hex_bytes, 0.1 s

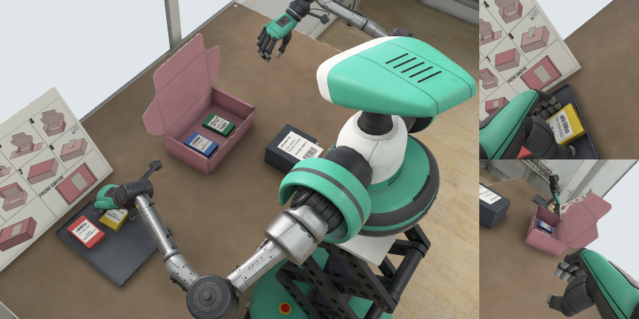R 140 1046 1200, -16 98 -13, -78 -21 -59, 33, tips 15 23 125, 21 71 125, 4 71 126, -13 71 122, -28 74 110. L -305 1145 664, -1 100 -1, 87 0 -49, 70, tips 15 -4 125, 21 -89 125, 4 -89 125, -13 -89 121, -27 -91 109. Base. Camera 1164, 2 80 59, 100 -3 0

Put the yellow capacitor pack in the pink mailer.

800800800800800800A7B800800800800800800800800800800800800800800800800800800800800800458800800800800800800800800800800800800800800800800800800
